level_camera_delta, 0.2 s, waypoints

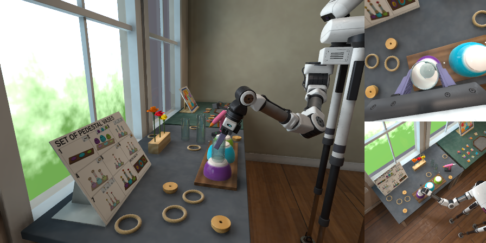R 149 318 842, -41 90 12, 29 0 96, 55. Base. Camera 1255, 0 26 97, 100 0 0

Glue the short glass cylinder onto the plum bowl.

R500501500500500500520 B500500500
